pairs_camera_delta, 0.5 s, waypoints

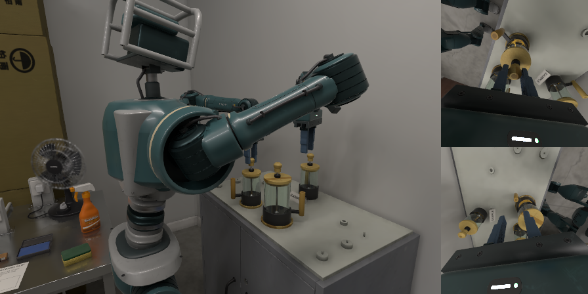R 281 2 841, 3 97 24, -65 20 -74, 37. L 120 51 1019, 5 99 12, 74 -12 66, 26. Base. Camera 487, -2 -97 -23

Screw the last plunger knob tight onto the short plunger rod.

R: position x=+0 y=+0 z=+0 rotation rx=+0.1 ry=-0.5 rz=+0.0 | L: position x=+4 y=+2 z=+2 rotation rx=+3.8 ry=+63.4 rz=+7.7 grip=-26 | base forward=+1 left=+0 turn_left=+0.0
